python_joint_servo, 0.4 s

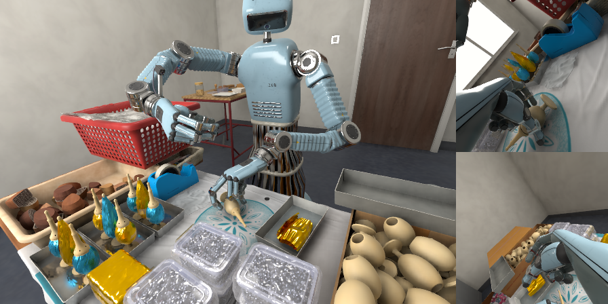R joints 112 34 -124 48 34 61 156, 660 96 296, -73 61 -30, 67 72 -18, 33, tips 16 64 127, 25 113 127, 7 114 128, -9 63 71, -21 61 63. L joints 28 35 -22 107 27 -49 -2, 611 107 32, 20 11 -97, -80 59 -10, 64, tips 16 -49 128, 26 -129 127, 7 -129 127, -9 -61 69, -21 -60 59. Torso joints 219. Camera 1068 437 444, -75 -54 -39, -56 83 -7
right.servo_j([1.961, 0.601, -2.169, 0.837, 0.600, 1.073, 2.717])
right.gripper.move(0.033)
right.move_thumb(0.016, 0.064, 0.127)
right.move_index(0.025, 0.113, 0.127)
right.move_middle(0.007, 0.114, 0.128)
right.move_ring(-0.009, 0.063, 0.071)
right.move_little(-0.021, 0.061, 0.063)
left.servo_j([0.497, 0.612, -0.381, 1.863, 0.471, -0.856, -0.034])
left.gripper.move(0.064)
left.move_thumb(0.016, -0.049, 0.128)
left.move_index(0.026, -0.129, 0.127)
left.move_middle(0.007, -0.129, 0.127)
left.move_ring(-0.009, -0.061, 0.069)
left.move_little(-0.021, -0.060, 0.059)
torso.move(0.219)

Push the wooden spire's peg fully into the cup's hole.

right.gripper.move(0.032)
right.move_middle(0.007, 0.114, 0.127)
right.move_little(-0.020, 0.061, 0.062)
left.servo_j([0.513, 0.645, -0.342, 2.028, 0.483, -1.017, 0.031])
left.gripper.move(0.063)
left.move_middle(0.006, -0.129, 0.127)
left.move_ring(-0.009, -0.063, 0.072)
left.move_little(-0.020, -0.060, 0.062)
